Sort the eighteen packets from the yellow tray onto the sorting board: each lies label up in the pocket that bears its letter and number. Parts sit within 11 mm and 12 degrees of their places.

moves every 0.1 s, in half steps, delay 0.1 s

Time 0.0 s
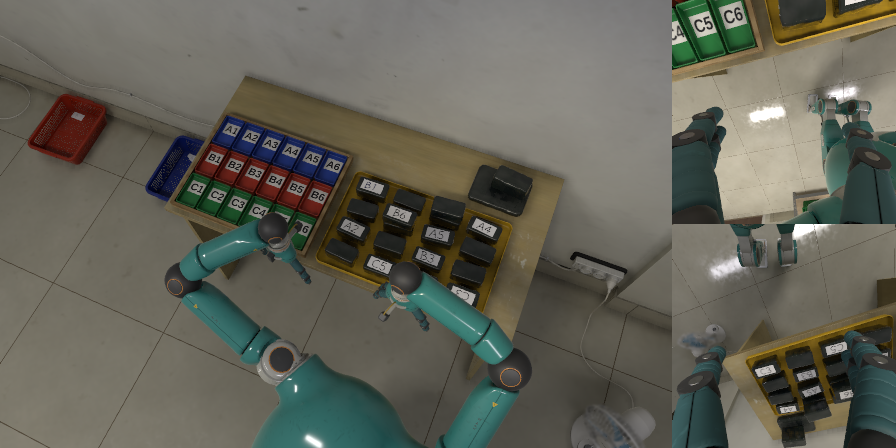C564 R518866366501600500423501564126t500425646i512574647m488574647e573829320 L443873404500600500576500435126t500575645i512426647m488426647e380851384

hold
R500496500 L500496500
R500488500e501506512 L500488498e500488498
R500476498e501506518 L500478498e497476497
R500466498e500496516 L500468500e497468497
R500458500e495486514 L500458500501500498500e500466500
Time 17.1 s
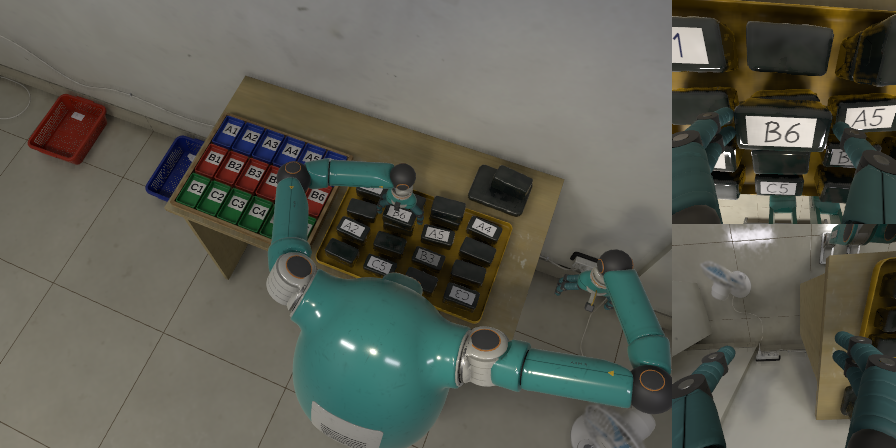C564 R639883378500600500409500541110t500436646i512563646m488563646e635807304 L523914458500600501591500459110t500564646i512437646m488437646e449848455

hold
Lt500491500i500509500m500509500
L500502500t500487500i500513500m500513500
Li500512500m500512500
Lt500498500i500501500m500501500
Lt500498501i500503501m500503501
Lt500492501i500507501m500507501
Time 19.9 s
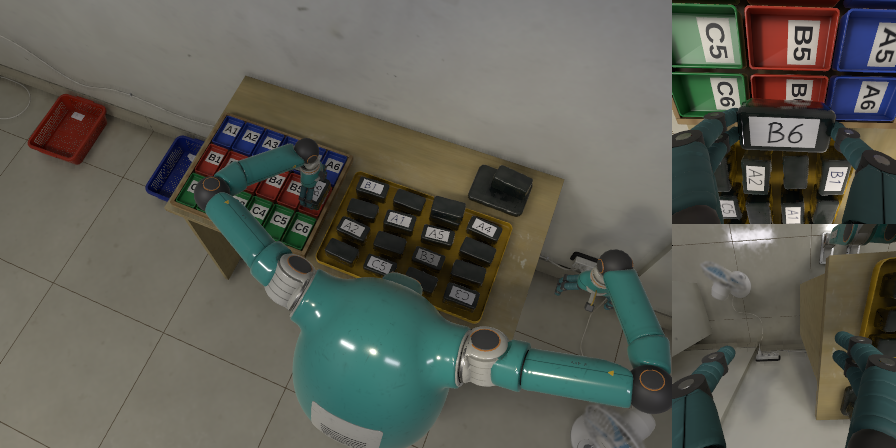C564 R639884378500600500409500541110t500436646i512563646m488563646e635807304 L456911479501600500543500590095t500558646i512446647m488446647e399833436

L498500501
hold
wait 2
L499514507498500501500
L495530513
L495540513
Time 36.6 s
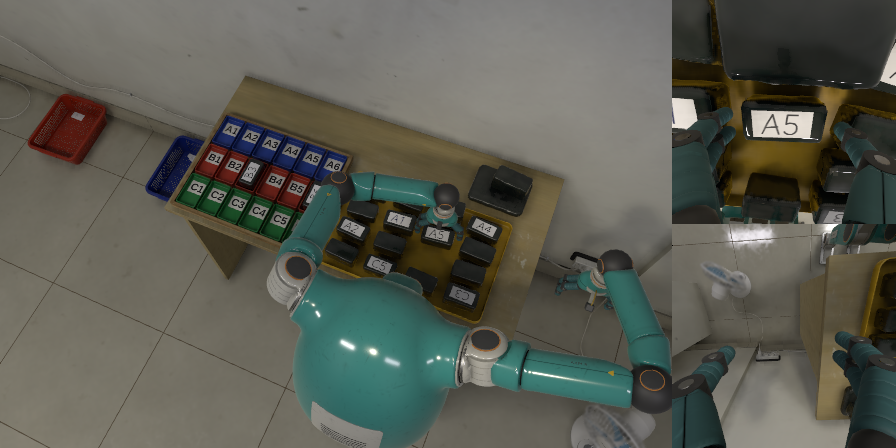C564 R639884378500600500409500541110t500436646i512563646m488563646e635807304 L553923445500600500595500468111t500565645i512436647m488437647e479854449

L500516500
hold
hold
L500500500
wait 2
L500502500t500491500i500507500m500508500
L500504500t500487500i500511500m500511500
Li500511500m500511500
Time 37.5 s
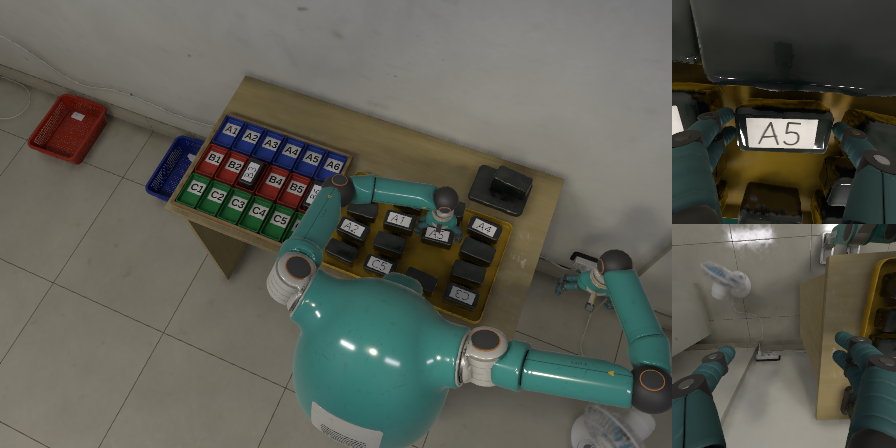C564 R639883378500600500409500541110t500436646i512563646m488563646e635807304 L553927445500600500595500468104t500561646i512440647m488440647e479856448

Lt500493500i500511500m500511500
Lt500503501i500501500m500501500
Lt500496502i500503501m500504501
Lt500489502i500506501m500507501
L500498500t500487501i500507501m500508501
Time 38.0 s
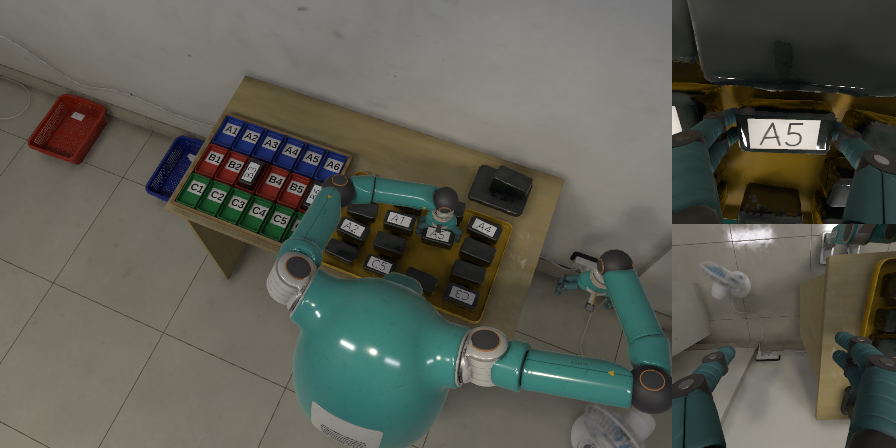C564 R639883378500600500409500541110t500436646i512563646m488563646e635807304 L553927445500600500595500468096t500559646i512445647m488445647e479856448

L500482500t500485500i500511500m500512500
L500458500
L495420504500498500500
L484390509500494500500
L465382524500486500500
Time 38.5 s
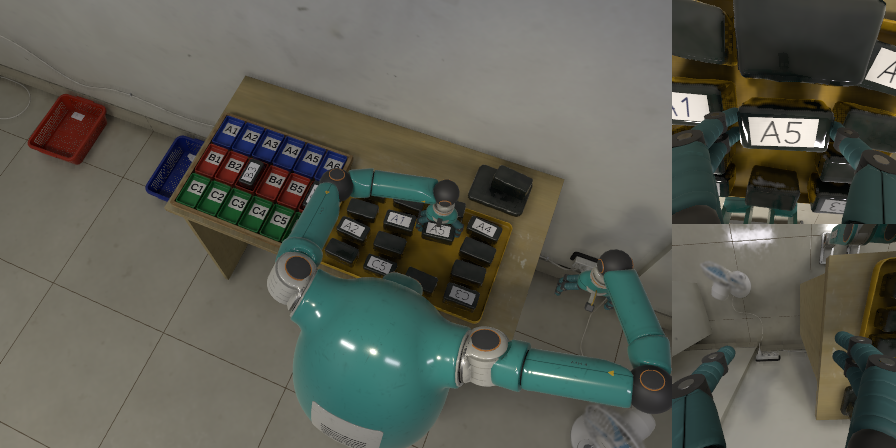C564 R639883378500600500409500541110t500436646i512563646m488563646e635807304 L552914446500600500595500470094t500557646i512446647m488446647e478851450

L441392539498478501500
L418426556498468501500
L400460571500460500500
L392488577498456501500
L390500577498454501500
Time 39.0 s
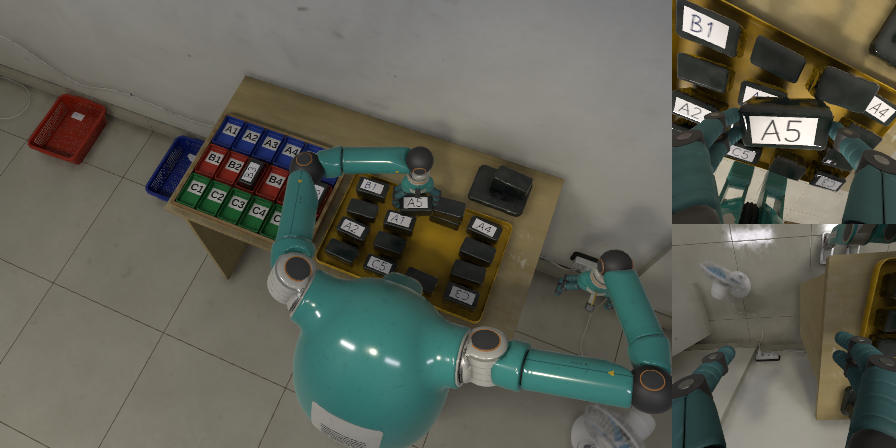C564 R639884378500600500409500541110t500436646i512563646m488563646e635807304 L531893460501600500600499498094t500557646i512446647m488446647e460839456

L392504577501454502500
L392504577501456502500
L392506577500456500500
L392506577500454500500
L391504579500454500500
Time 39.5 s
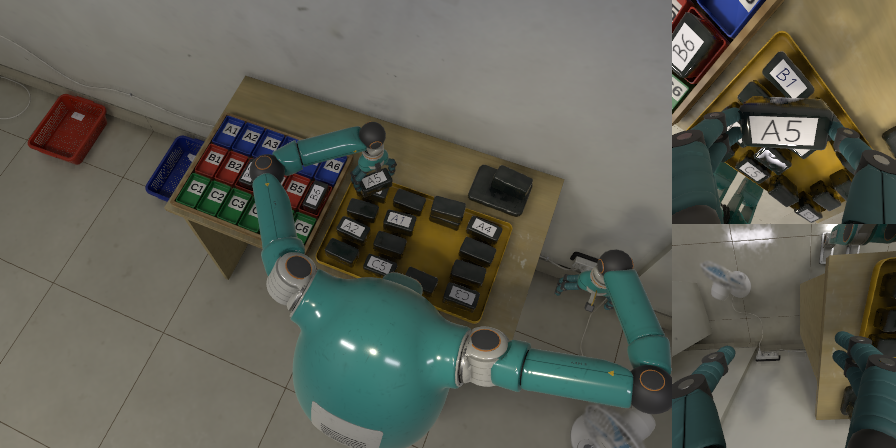C564 R639883378500600500409500541110t500436646i512563646m488563646e635807304 L500894481500600500591500540094t500557646i512446647m488446647e433837454

L393504579500456500500
L392506577500456500500
L392506577500456500500
L393504579501456502500
L394508576501456502500
